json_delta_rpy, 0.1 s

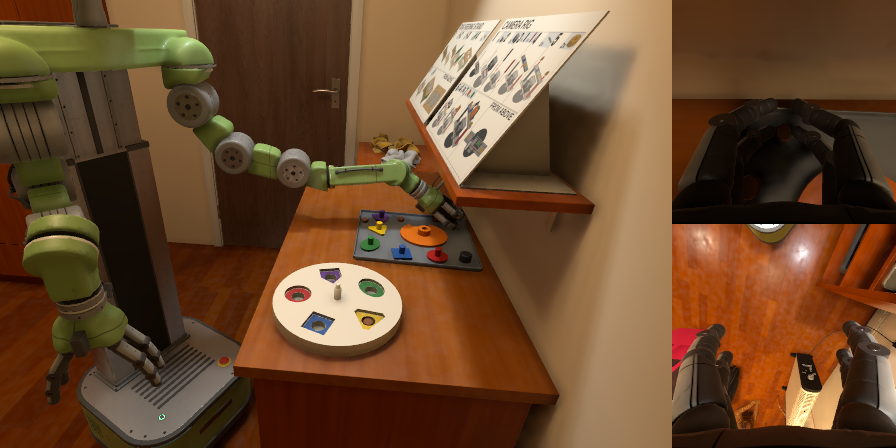R 417 -322 26, 0 0 -100, 70 71 0, 126, tips 18 -74 147, 18 74 147, -18 74 147, -18 -74 147. L 747 603 32, 75 35 -56, 42 -91 0, 14, tips 18 15 146, 18 -15 146, -18 -17 147, -18 18 147. Base. Camera 946 -510 551, -44 77 -46, 86 51 3

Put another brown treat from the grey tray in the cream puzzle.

{"left": {"position": {"x": -1.4, "y": -3.7, "z": 9.4}, "grip": 0.02, "thumb": {"thumb_x": 0.0, "thumb_y": -3.3, "thumb_z": -1.1}, "index": {"index_x": 0.0, "index_y": 5.1, "index_z": -2.1}, "middle": {"middle_x": 0.0, "middle_y": 5.2, "middle_z": -2.3}, "ring": {"ring_x": 0.0, "ring_y": -5.4, "ring_z": -2.3}}}
